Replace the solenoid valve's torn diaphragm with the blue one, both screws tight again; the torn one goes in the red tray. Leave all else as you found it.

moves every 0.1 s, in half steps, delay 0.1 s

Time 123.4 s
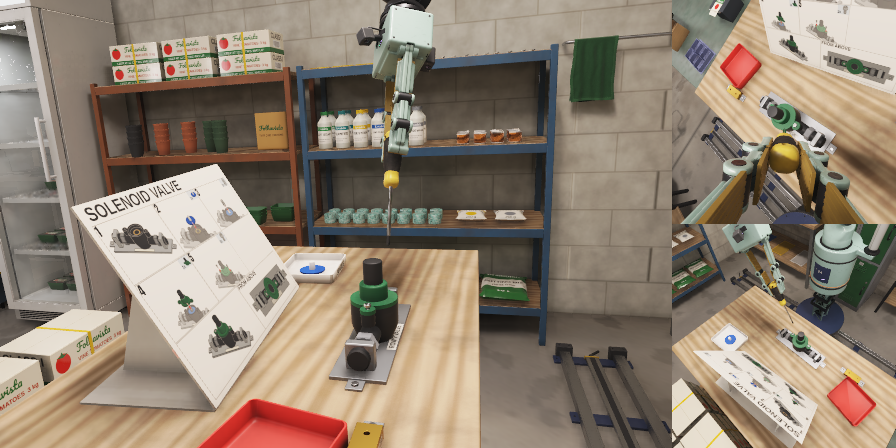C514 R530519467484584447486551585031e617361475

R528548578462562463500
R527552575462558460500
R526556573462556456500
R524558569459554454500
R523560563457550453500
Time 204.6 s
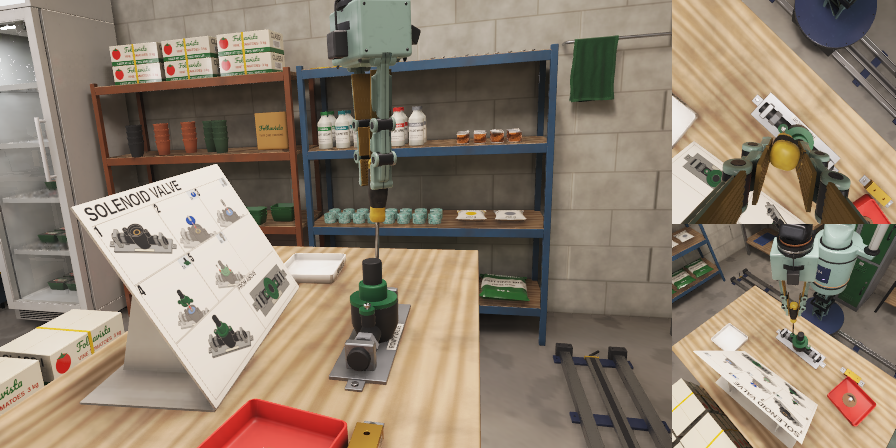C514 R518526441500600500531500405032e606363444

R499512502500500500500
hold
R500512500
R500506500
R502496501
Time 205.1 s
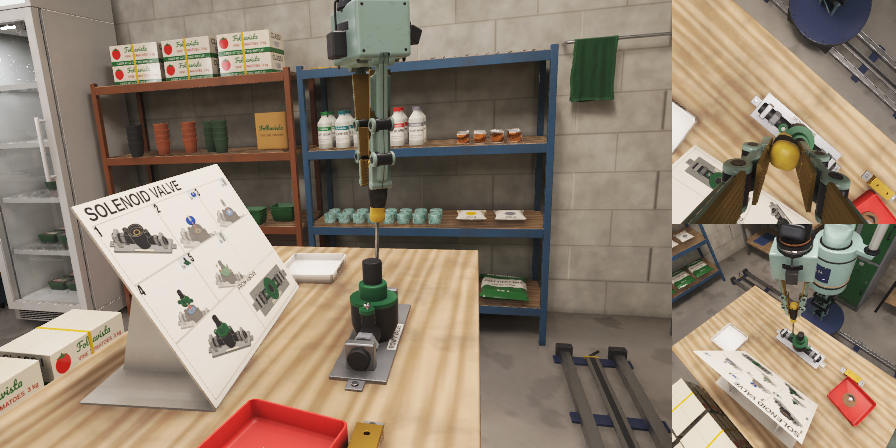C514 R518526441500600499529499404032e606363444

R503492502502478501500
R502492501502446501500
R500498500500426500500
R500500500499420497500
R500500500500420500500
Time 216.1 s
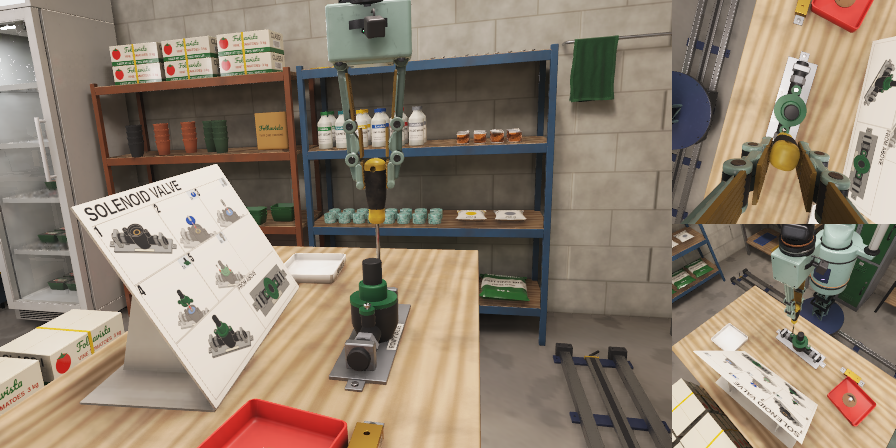C514 R518526440500600500401500513032e607363443

R500500500
R500504500
R499506502500504500500
R499506502500534500500
R499504502500566500500
R499506502500578500500
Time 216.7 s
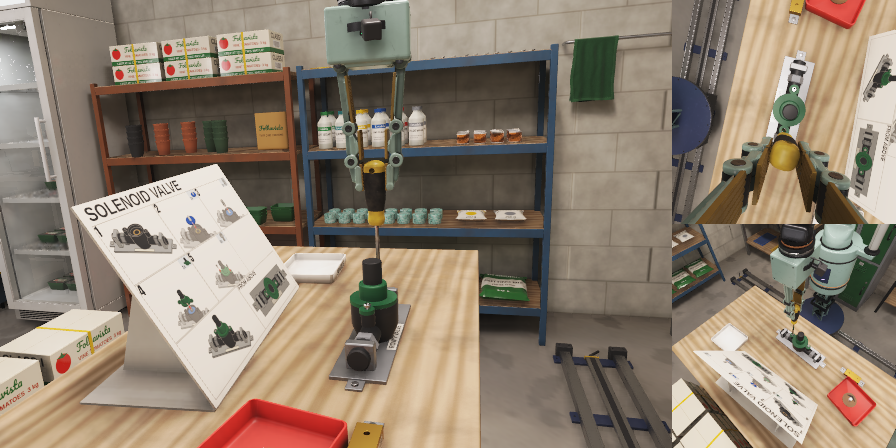C514 R518527440500600500403500524032e606364443

R499506502500582500500
R499506502500582500500
R501506503500582500500
R501506503500582500500
R501506503501582498500
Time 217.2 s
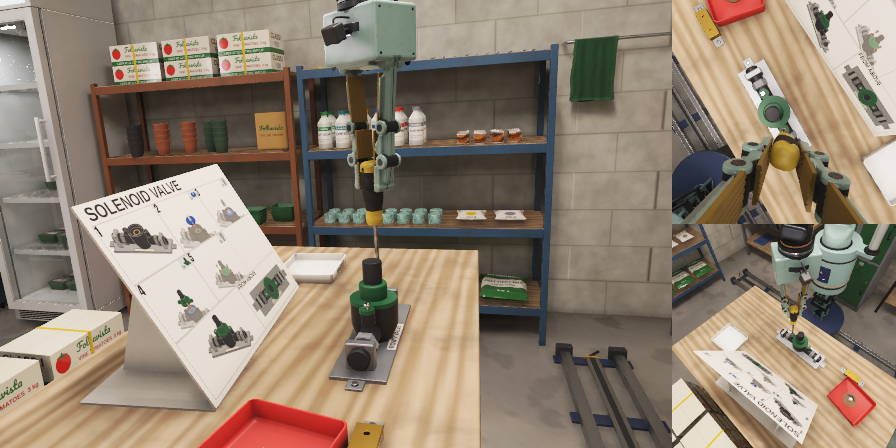C514 R517527441500600500446500584032e606364444

R502506501501582498500
R502506501501582498500
R502506501500582500500
R502506501498580499500
R502506501498582499500
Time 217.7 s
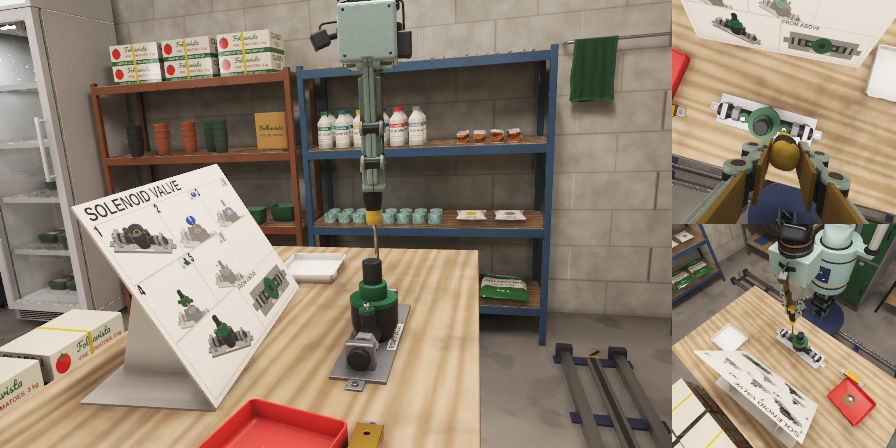C514 R517527441499600500521500598032e606364444

R502506501500582500500
R503506499501582498500
R500506500498582499500
R500506500498582499500
R500506500498582499500
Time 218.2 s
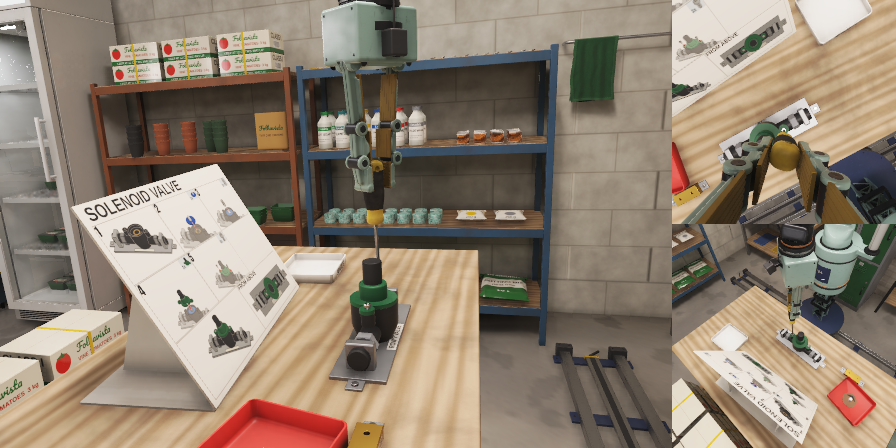C514 R518527441499600501584500555032e606363443

R500506500498582499500
R502506501500582500500
R503506499499580502500
R501506498499580502500
R500506500498582499500
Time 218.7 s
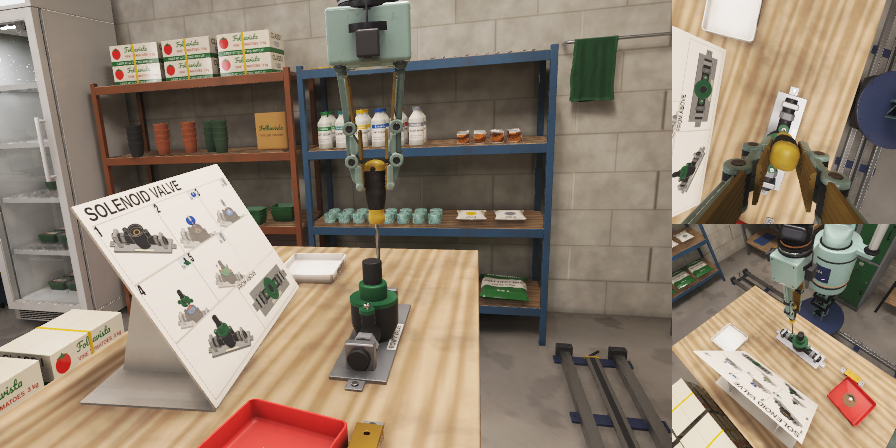C514 R518527441500600500598500480032e606364444

R497506501498582499500
R500506500499582502500
R503506499499580502500
R500506500500574500500
R500506500500564500500
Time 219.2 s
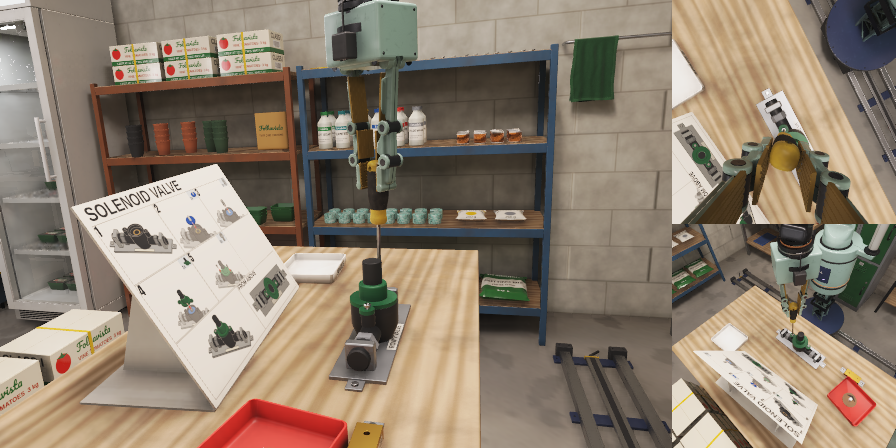C514 R518527441500600500556500417032e606364444

R500506500500538500500
hold
R500506500500502500500
R500506500
hold
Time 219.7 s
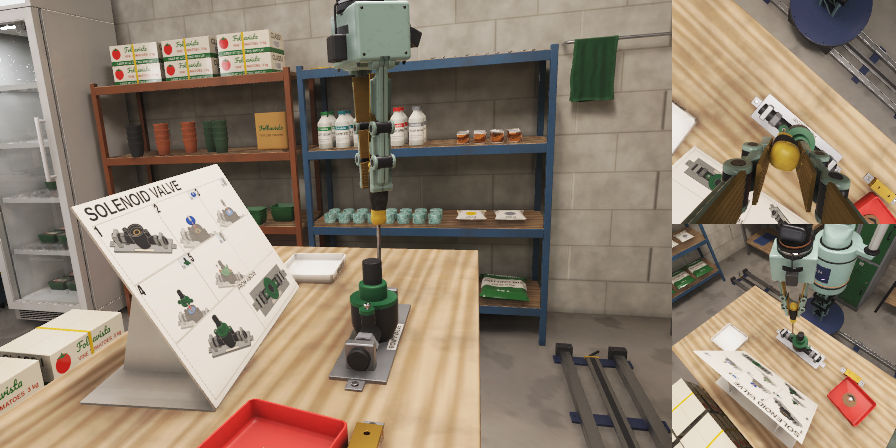C514 R518527441501600500529500404032e606364444

R499504502
R502496501
R502488501501494503500
R502486501500466500500
R500494500500436500500
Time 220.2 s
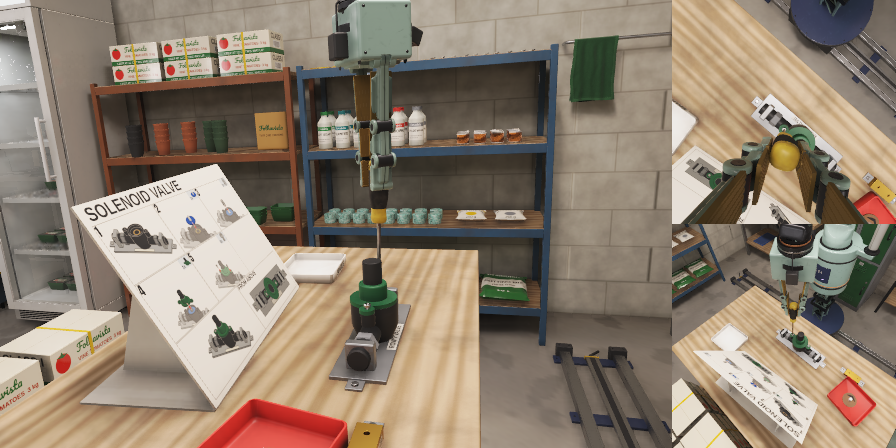C514 R518526441500600500531500405032e607363444

R497500501500424500500
R499500502500422500500
R499500502500422500500
R500500500500422500500
R500500500500422500500
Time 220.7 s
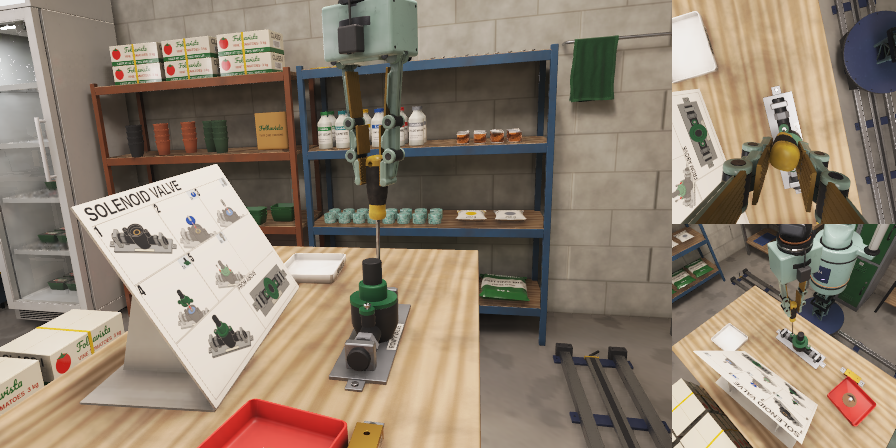C514 R518525442500600500584500446032e607363444

R500498500500422500500
R497500501500420500500
R498500499500420500500
R498500499500422500500
R500500500500422500500
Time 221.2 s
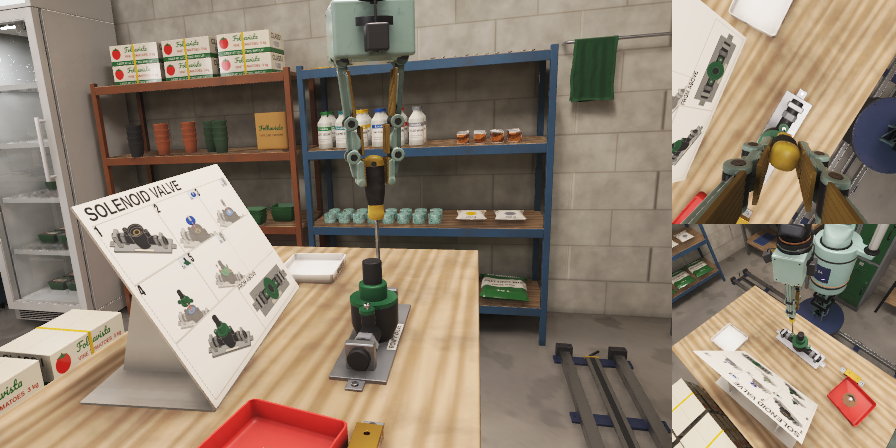C514 R518525441500600500598500519032e607363444

R500500500500420500500
R498500499500420500500
R498498499500422500500
R498500499502422501500
R500500500500422500500
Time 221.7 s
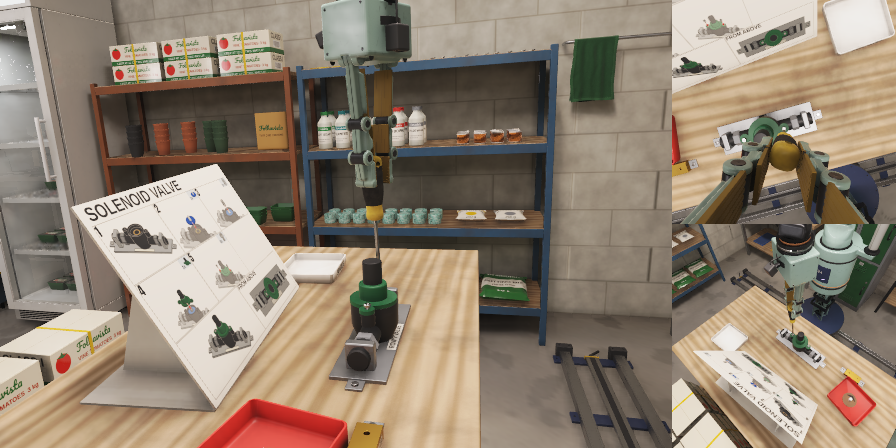C514 R517525441500600500558500582032e607363444

R500500500500420500500
R500500500500420500500
R501500498500420500500
R501500498500422500500
R501500498500422500500
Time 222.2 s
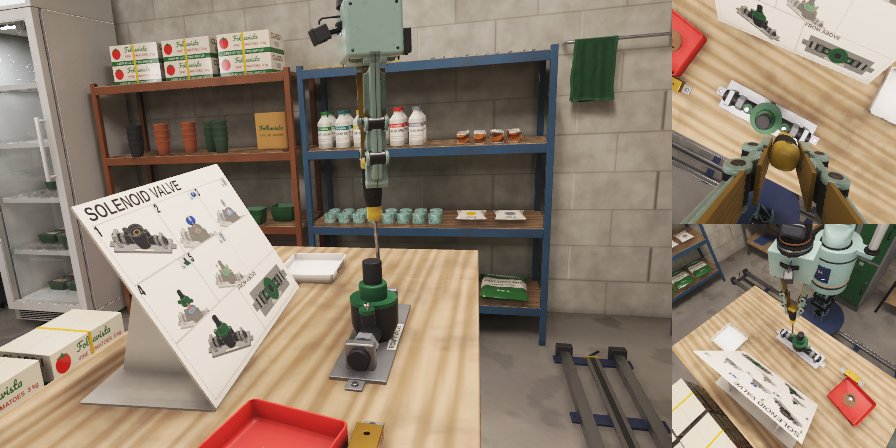C514 R517525441500600500485500599032e607363444

R500500500500422500500
R500500500500422500500
R501500498500420500500
R501500498500420500500
R500500500500422500500
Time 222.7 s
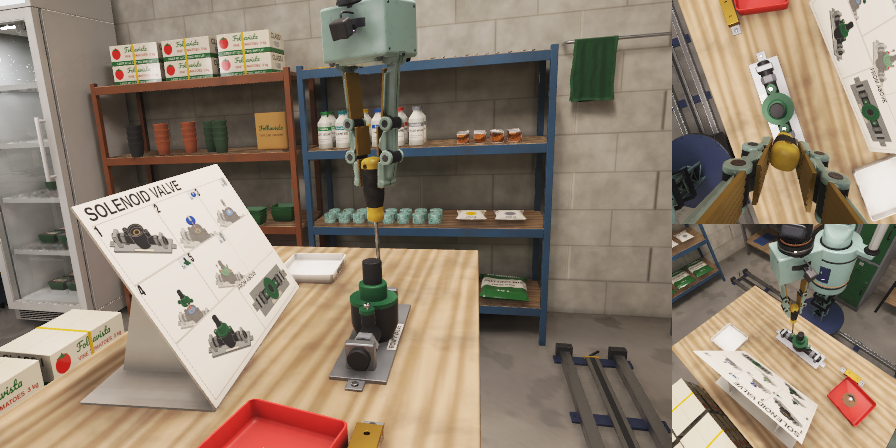C514 R518525441500600500421500561032e607363443

R500502500500422500500
R501502498500420500500
R503500499500424500500
R502500501500430500500
R502500501500444500500
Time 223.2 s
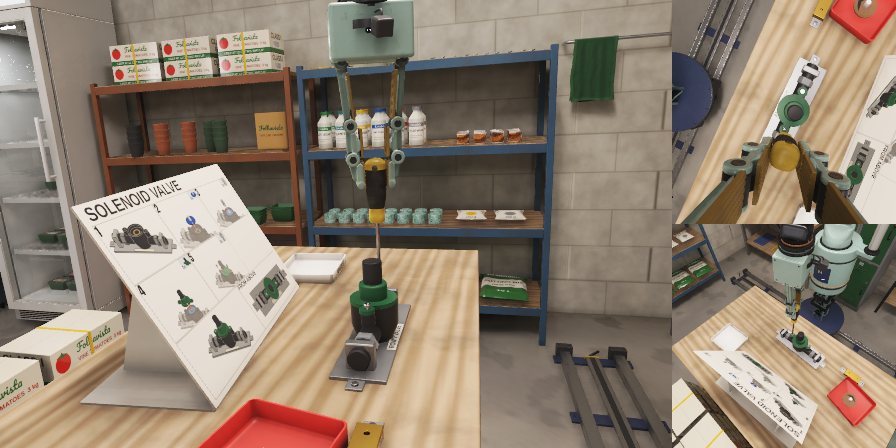C514 R518526441500600500400500490032e607363443

R500500500500472500500
hold
R500500500500500500500
hold
R500502500
R500504500500498500500
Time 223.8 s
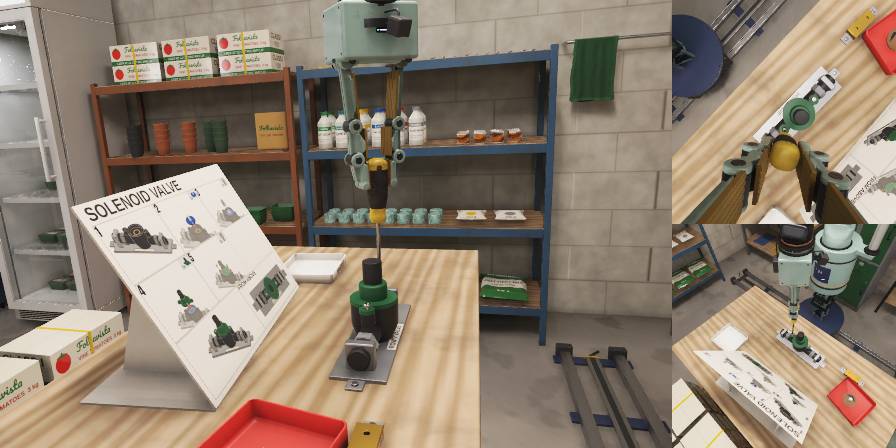C514 R518526441500600500406500465032e607363443

R500508500498510499500
R499506502500544500500
R499504502500570500500
R500506500500578500500
R500506500500578500500
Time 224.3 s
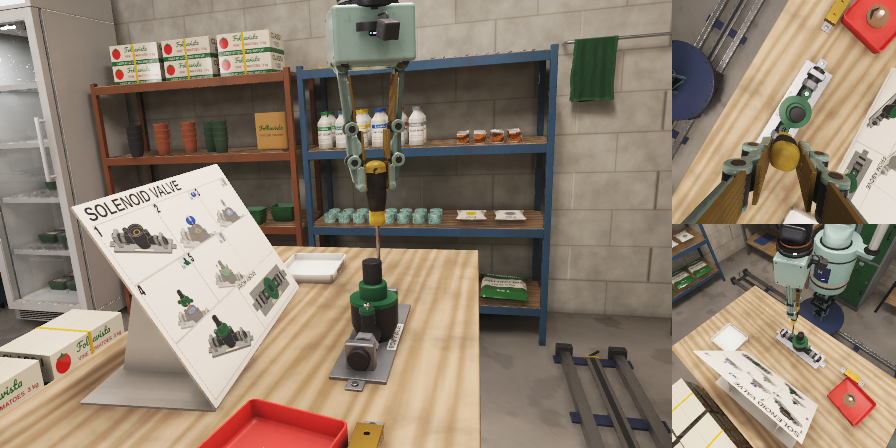C514 R518527441500600500400500494032e606364444

R499506502500578500500
R499506502500580500500
R499506502500580500500
R500506500500580500500
R502506501500580500500
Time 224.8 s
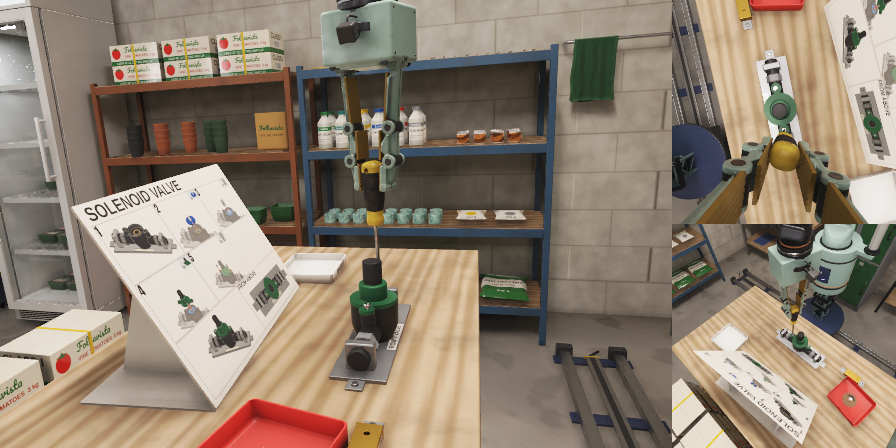C514 R518527441500600499423500564032e606364444

R502506501500578500500
R500506500501578498500
R499506502501578498500
R499506502501580498500
R502506501500580500500
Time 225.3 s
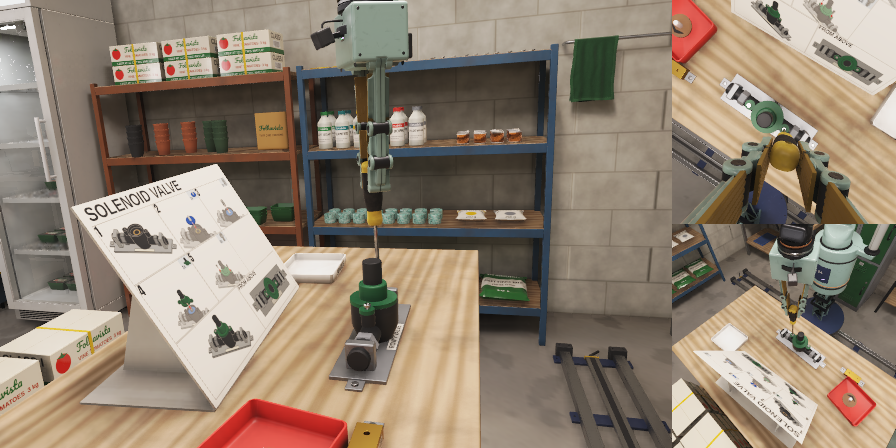C514 R518527441500600500487500599032e606364444

R502506501500580500500
R502506501500580500500
R500506500501578498500
R500506500501580498500
R500506500500580500500
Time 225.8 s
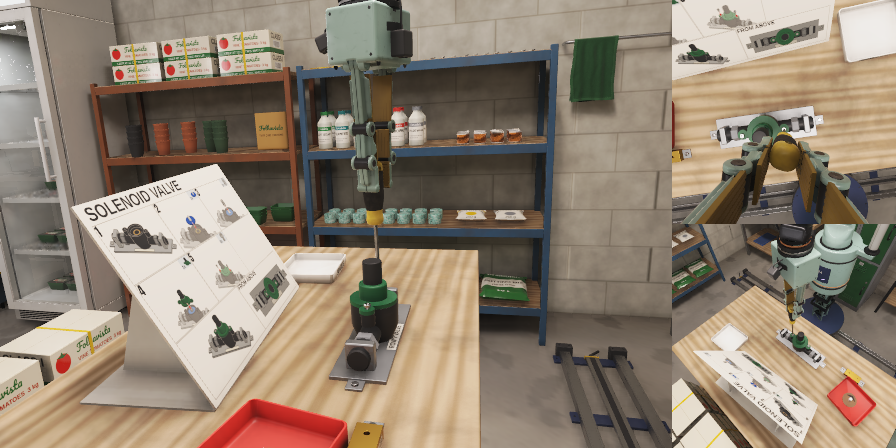C514 R518527441500600500559500581032e606364444

R502506501500578500500
R502506501498578499500
R500506500498580499500
R500506500500580500500
R501506498500580500500
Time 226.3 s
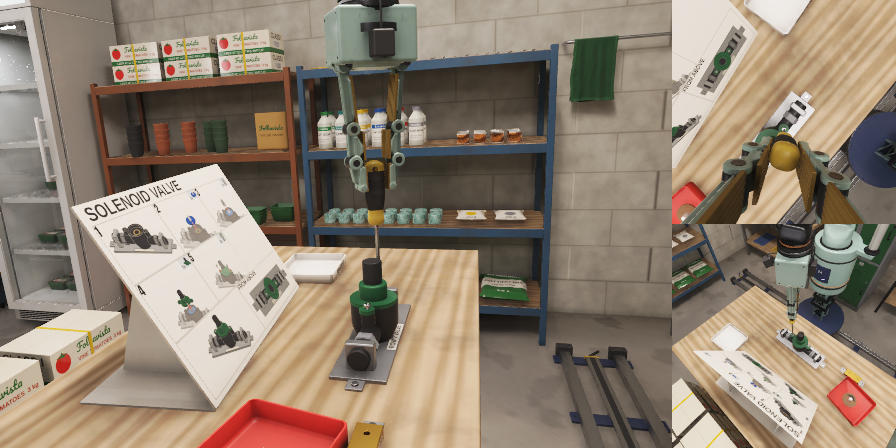C514 R518527441500600500598500518032e606364444

R500506500500578500500
R500506500498578499500
R500506500498580499500
R501506498500580500500
R501506498500578500500
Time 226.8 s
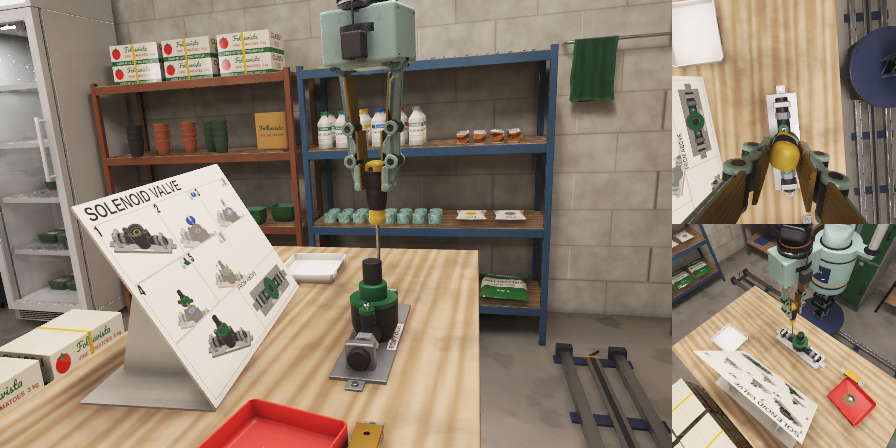C514 R518527441500600500584500445032e606364444

R500506500500574500500
R500506500498558499500
R500506500499530502500
hold
R500506500500502500500
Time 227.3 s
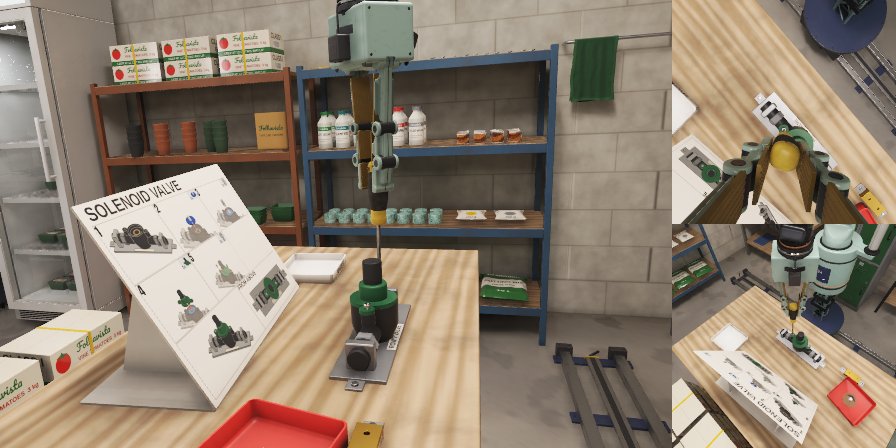C514 R518527441500600500541500409032e606364444

hold
hold
R502496501
R502488501500494500500
R502486501500466500500
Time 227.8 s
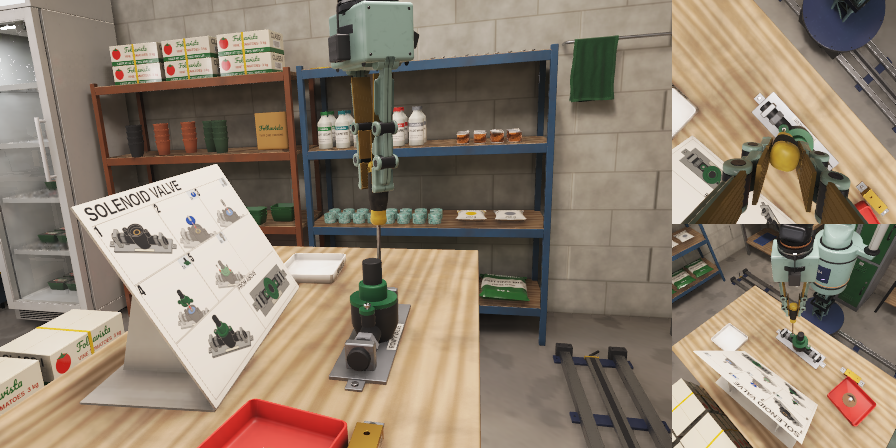C514 R518527441500600500540500408032e606364444

R500494500500434500500
R499500502500422500500
R499500502500422500500
R500498500500422500500
R498500499500422500500
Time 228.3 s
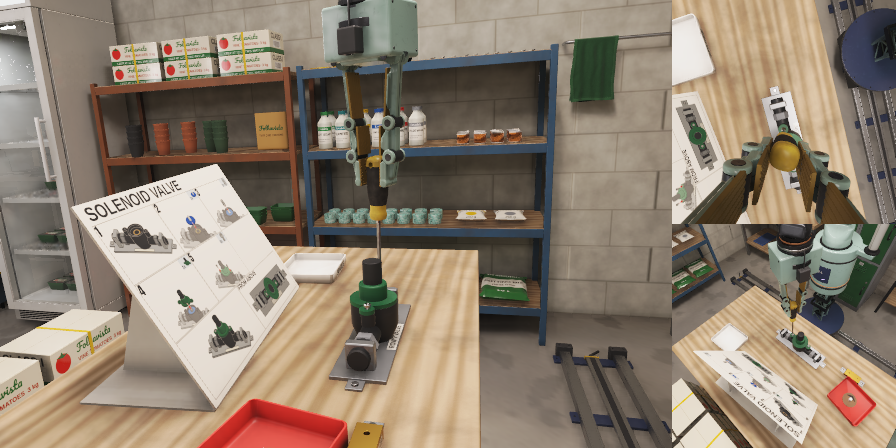C514 R518525442500600500583500444032e607363444

R497500501500422500500
R499500502500422500500
R500500500500422500500
R498500499500420500500
R498500499500420500500
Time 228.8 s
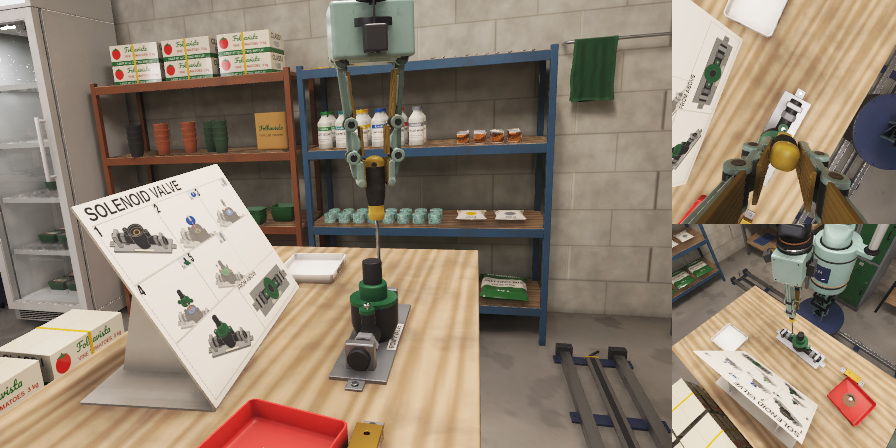C514 R518525442500600500599500516032e607363444

R500500500500422500500
R500498500500422500500
R498498499500420500500
R498500499500422500500
R500502500500422500500
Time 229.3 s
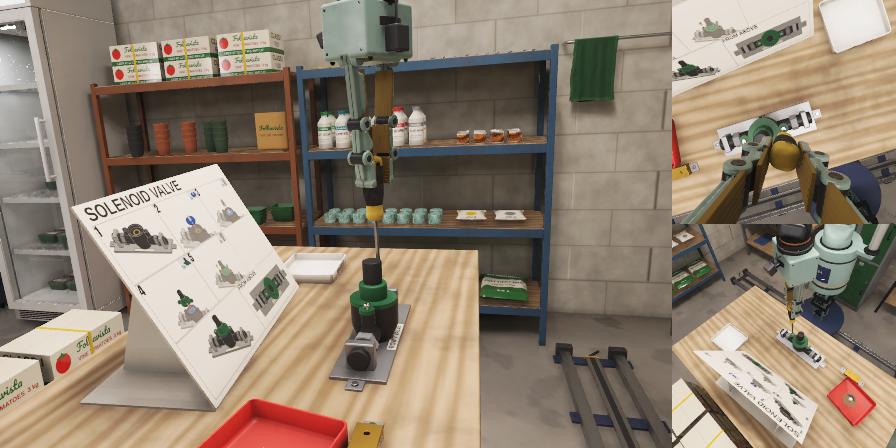C514 R518525441500600500560500580032e607363444

R500500500500422500500
R498500499499420502500
R499500497499420502500
R501500498500422500500
R501500498500422500500
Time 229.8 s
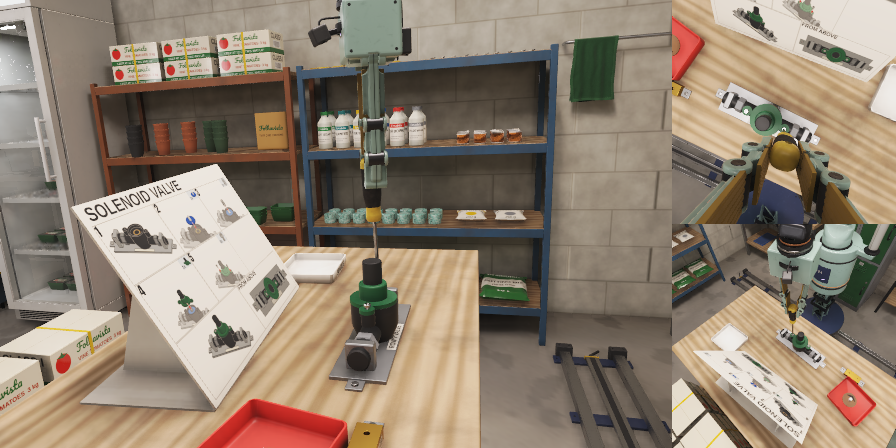C514 R517525441500600500488500599032e607363444

R500500500500420500500
R500500500500420500500
R500500500500422500500
R500500500500422500500
R503500499500420500500
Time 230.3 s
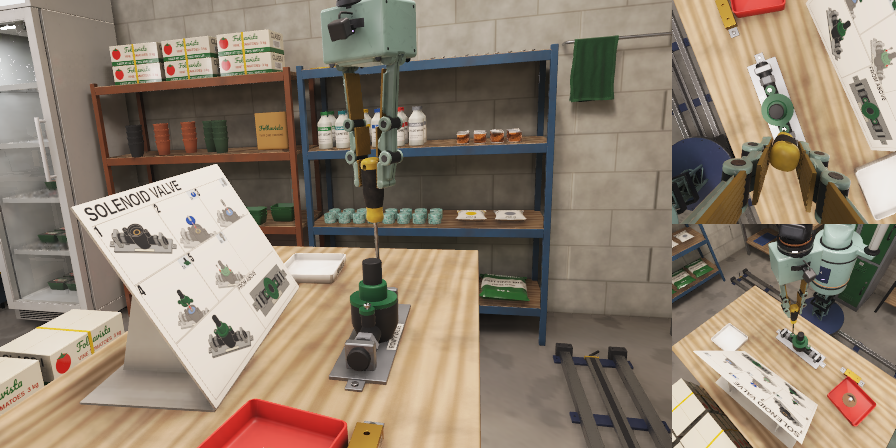C514 R517525441500600500423500564032e606363444

R503500499500420500500
R500500500502422501500
R500502500500422500500
R503502499500424500500
R502500501499430502500
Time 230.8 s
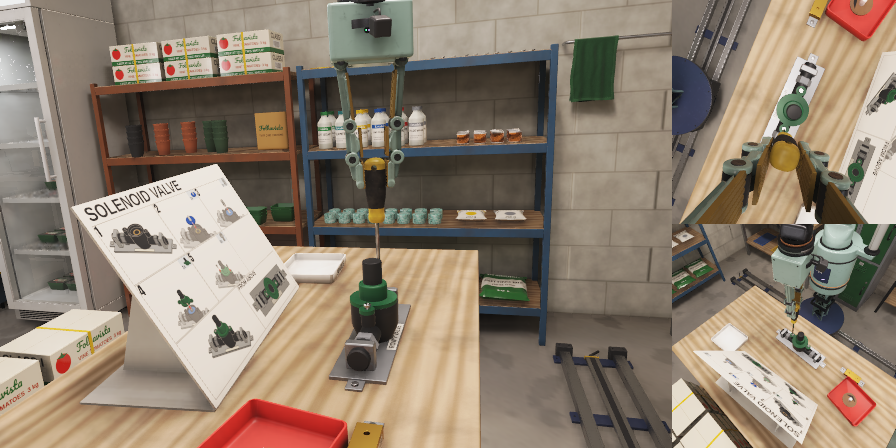C514 R518526441500600500400500493032e606363443

R501498498499444502500
R500500500500470500500
hold
hold
hold
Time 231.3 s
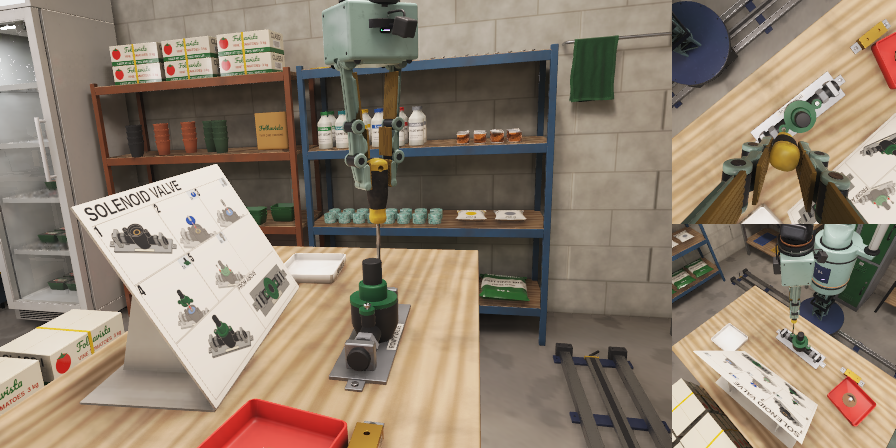C514 R518526441500600500412500453032e607363444

R500504500
R499508502500506500500
R499508502500534500500
R500504500500564500500
R500506500500576500500
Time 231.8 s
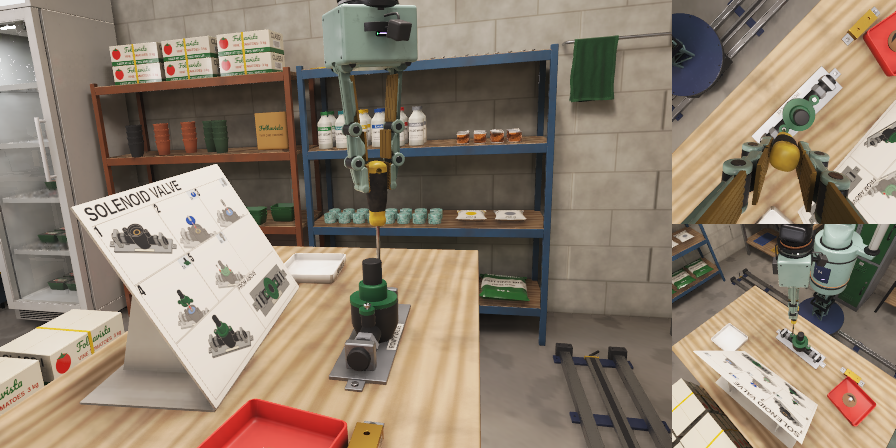C514 R518527441500600500405500470032e606364444

R500506500500580500500
R500506500500582500500
R500506500500578500500
R500506500500572500500
R500506500500556500500
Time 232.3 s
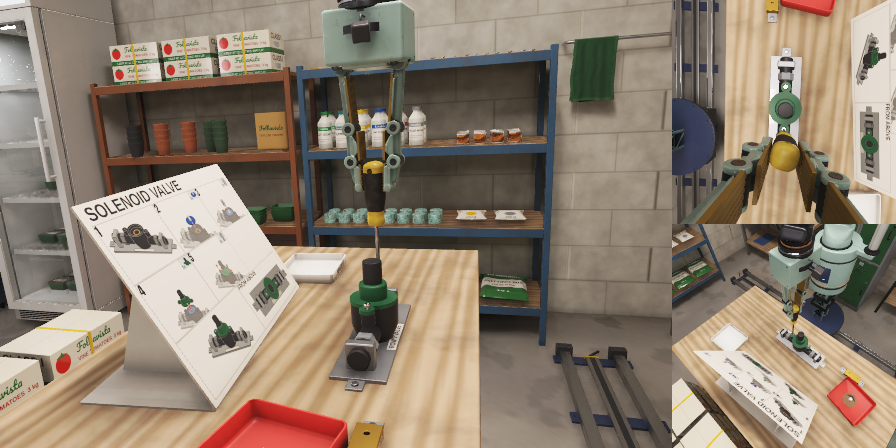C514 R518527441500600500410500543032e606364443

R502506501500528500500
hold
hold
hold
R500506500501534498500
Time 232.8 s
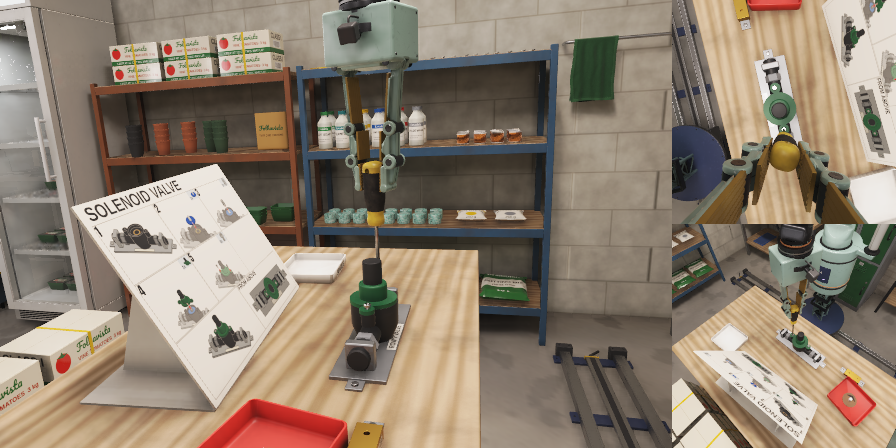C514 R518527441499600500419500559032e606364444

R500506500501568498500
R500506500500572500500
R500506500500564500500
R500506500498542499500
hold
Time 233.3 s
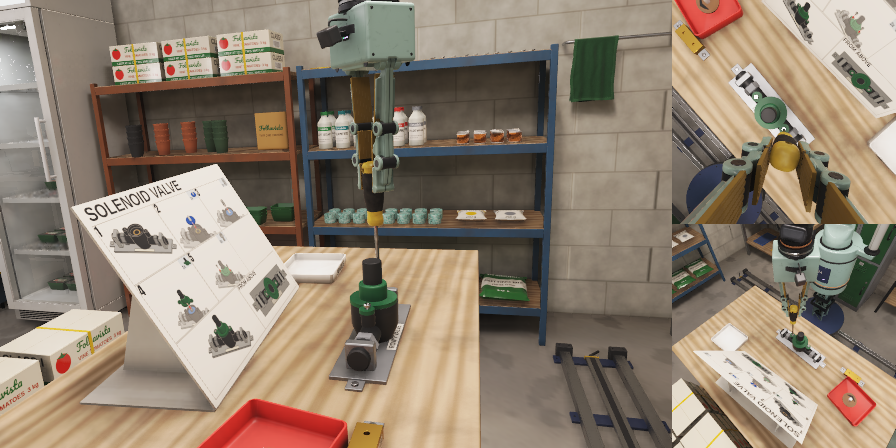C514 R518527441500600500459500591032e606364444

hold
R500506500500516500500
R500506500500530500500
R502504501501530498500
R502504501501524498500
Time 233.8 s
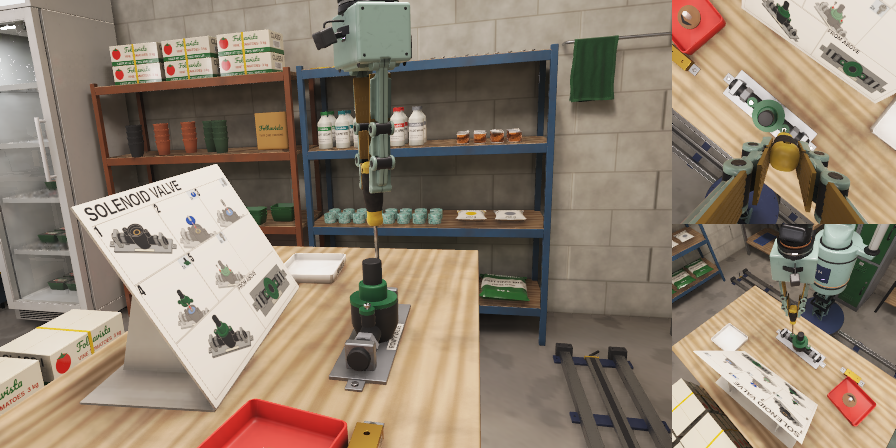C514 R518527441500600500474500597031e606364444

R500504500500516500500
hold
hold
R500502500501490498500
R500498500500480500500
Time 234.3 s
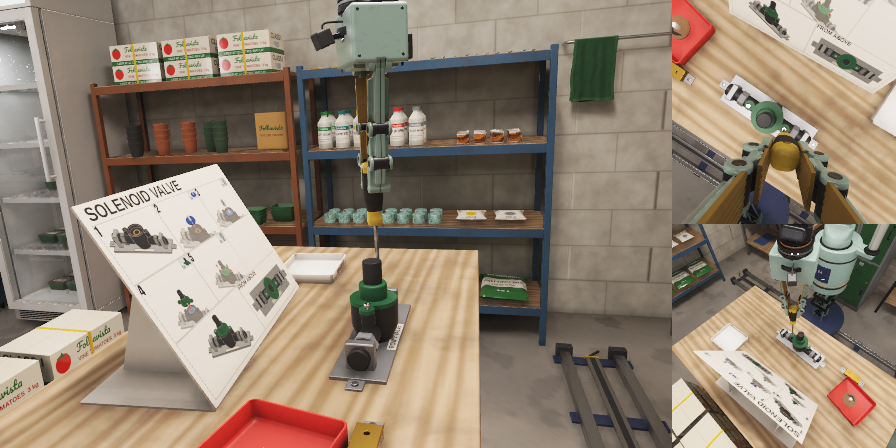C514 R518527441500600500481500598031e606364444

R500490500500484500500
R500478500500492500500
R500474500500478500500
R500474500500460500500
R498468499500452500500
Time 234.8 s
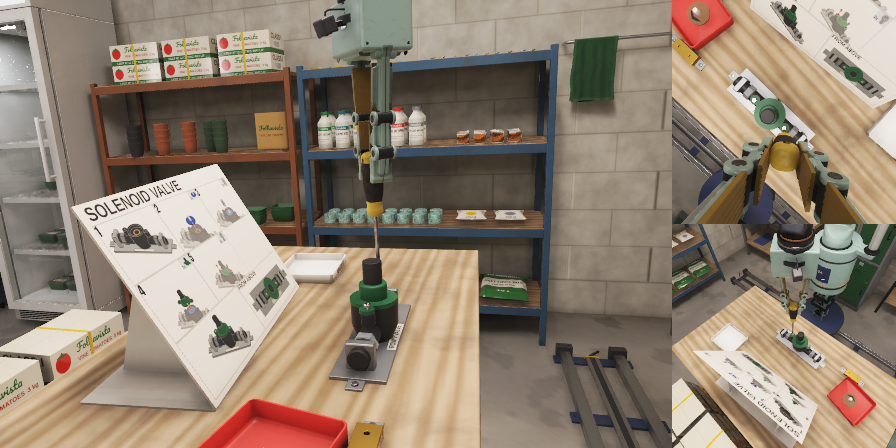C514 R518523441500600500462500592031e608362444

R498456499501450498500
R497440493500450500500
R495434482500452500500
R490448457500452500500
R483474431501450498500
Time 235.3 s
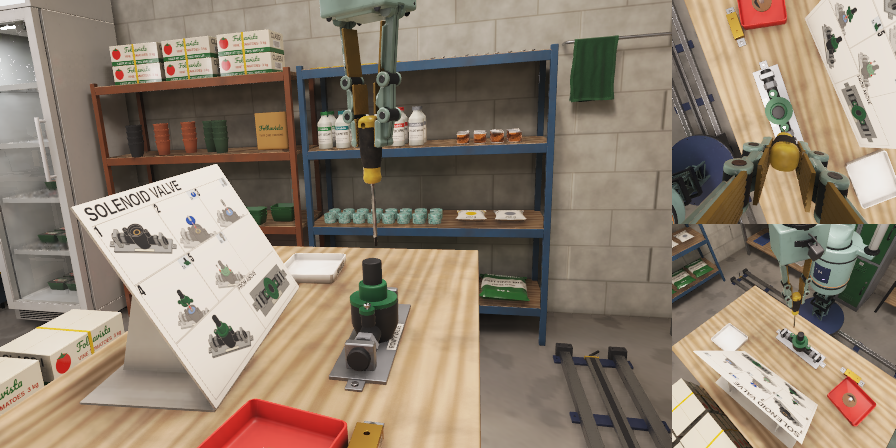C514 R517508438499600500424500564031e615359443

R477494422501450498500
R479506426498452499500
R484530441497452501500
R489554459496452502500
R494562480496450502500
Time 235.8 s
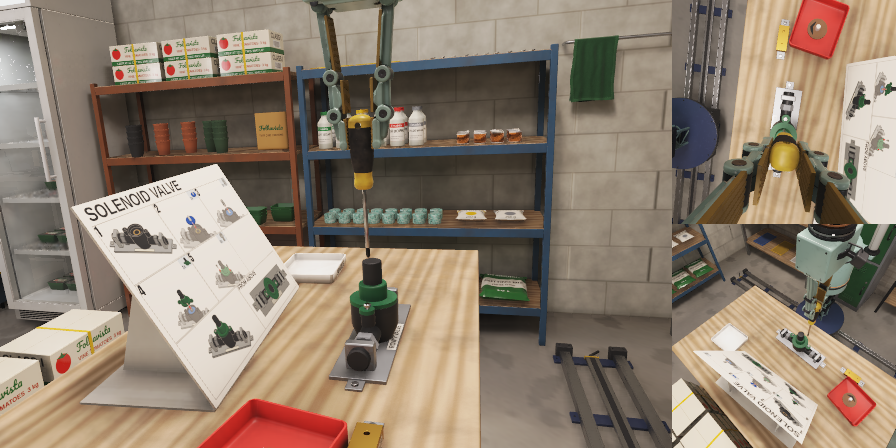C514 R512510420501600501402500522031e610362435

R501558496497450501500
R502546501497452501500
R500534500497452501500
R502522501500452500500
R502514501500454500500
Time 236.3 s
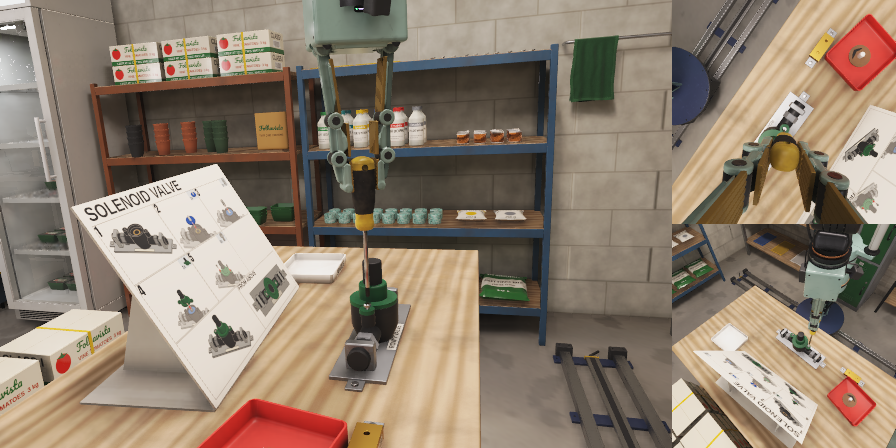C514 R511523418501600500403500475031e603366433

R502506501500472500500
hold
hold
hold
R498500499500504500500
R496502499499508502500
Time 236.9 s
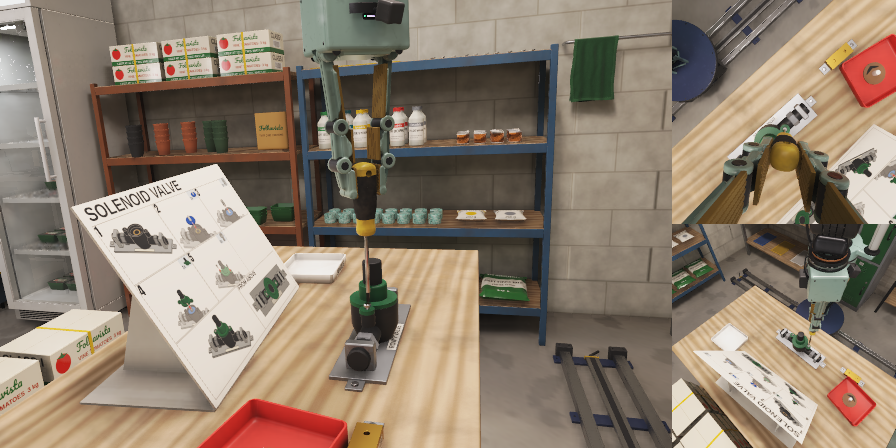C514 R512525418501600500409500459031e602366433

R497504501
R499506502500506500500
R499506502500534500500
R500506500500566500500
R500506500502578501500
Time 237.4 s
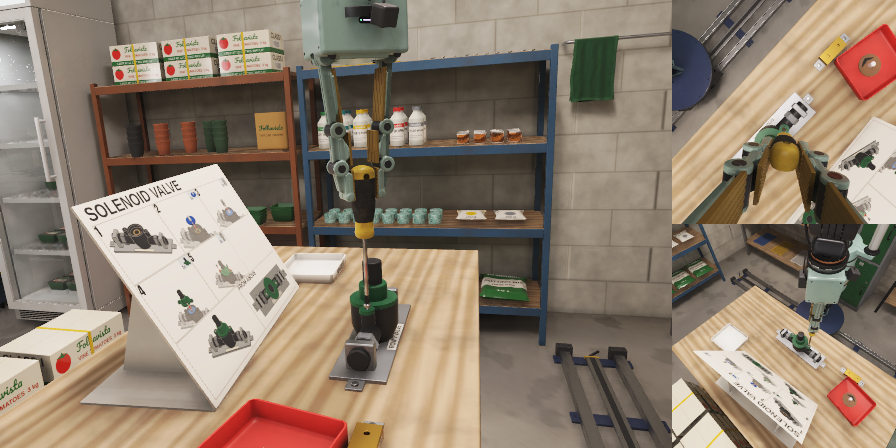C514 R511526419501600500404500472031e601367433

R500504500502580501500
R499504502500580500500
R501504503500582500500
R502504501500582500500
R502504501502580501500
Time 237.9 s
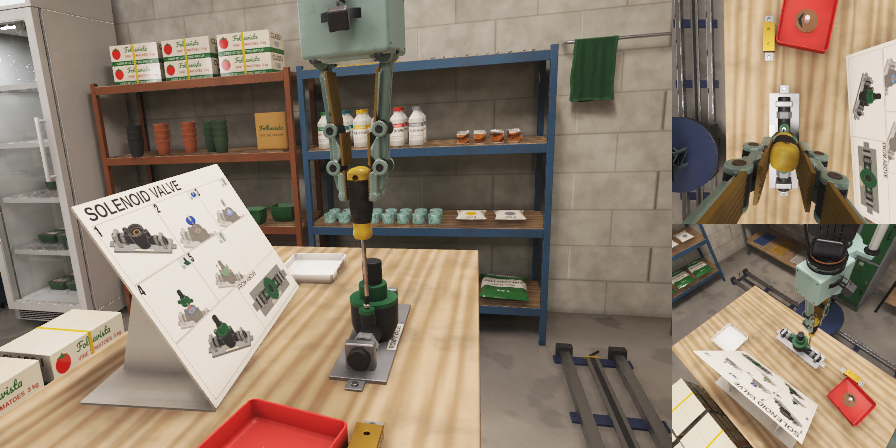C514 R511526419500600499412501547031e601367433

R500504500500580500500
R500504500500580500500
R500504500500580500500
R501504498500580500500
R500504500500582500500
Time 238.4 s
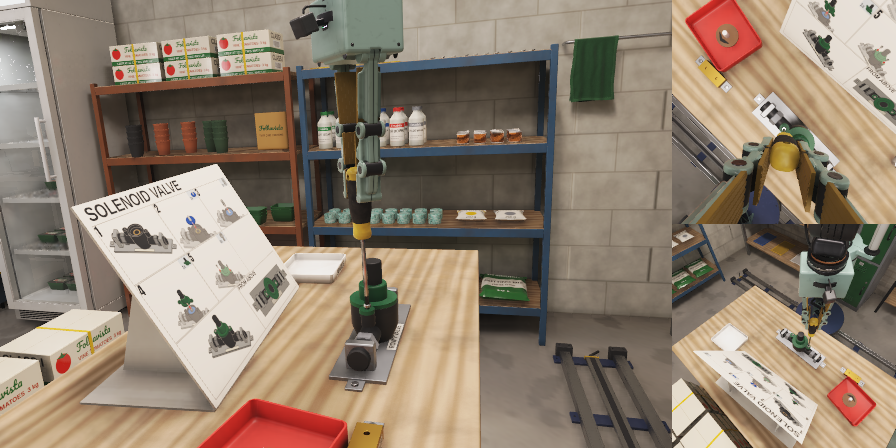C514 R511526419500600500470500595031e602367433

R500504500500582500500
R500504500500580500500
R500504500500580500500
R500504500500582500500
R502504501500582500500
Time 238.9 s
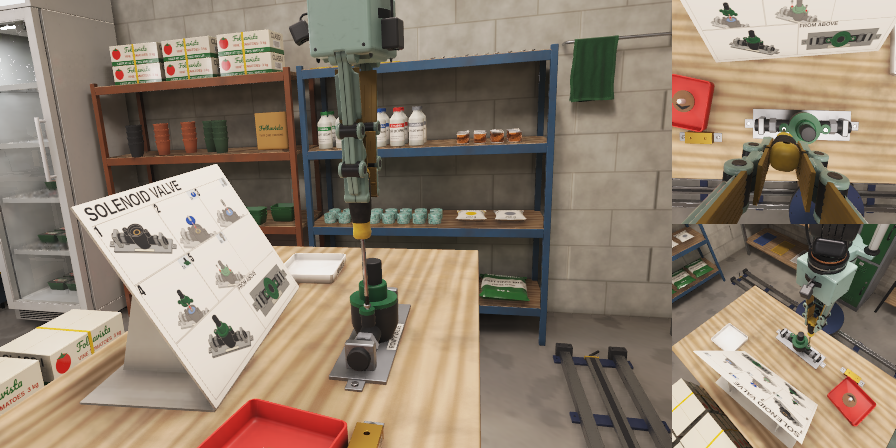C514 R511526419500600500545500589031e602367433

R503504499500580500500
R500504500500580500500
R500504500500580500500
R500504500500580500500
R500504500500582500500
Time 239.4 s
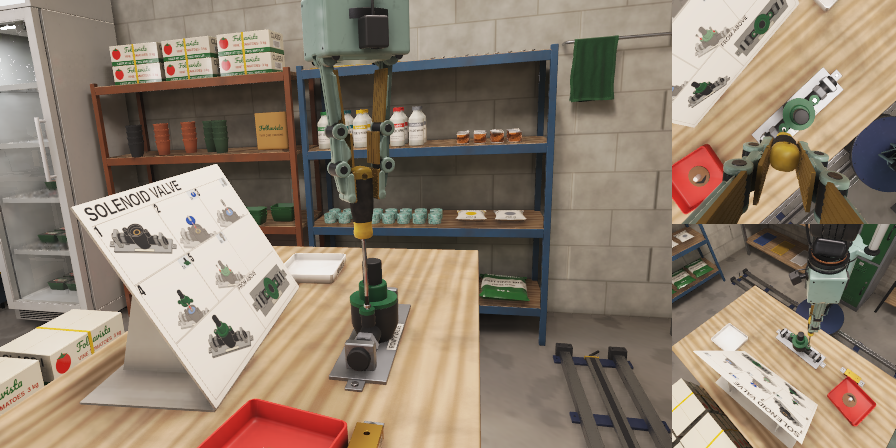C514 R511526419500600500595500532031e602367433

R500504500500582500500
R500504500500580500500
R503504499500580500500
R501504498500580500500
R500504500500580500500
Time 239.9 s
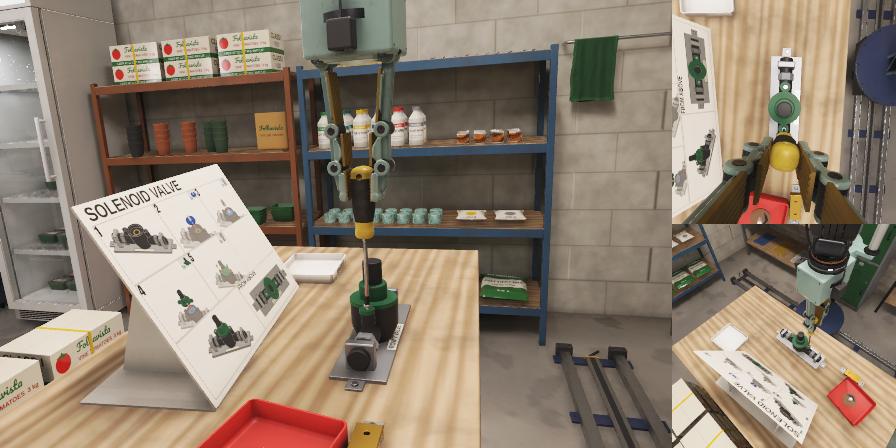C514 R511526418500600500590500456031e602367433

R500504500500578500500
R500504500500572500500
R500504500500552500500
R500504500500524500500
hold
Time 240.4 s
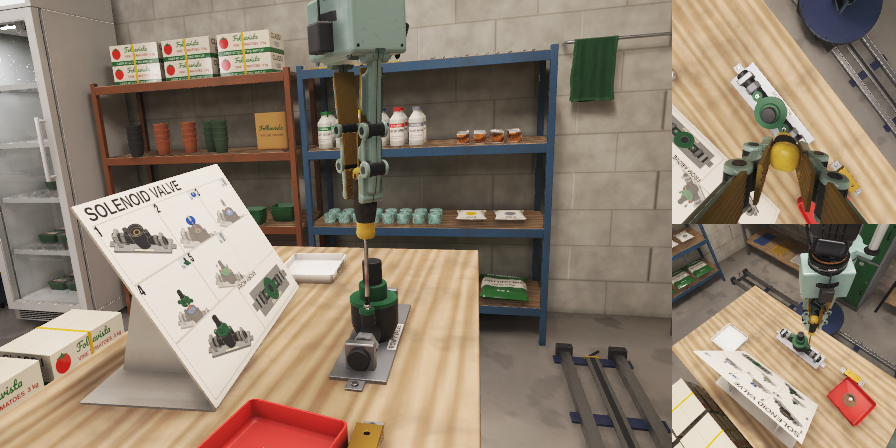C514 R511526418500600500543500410031e602367433

hold
R500504500500500500500
R500500500
R503492499
R503486499500484500500
R501488498500452500500
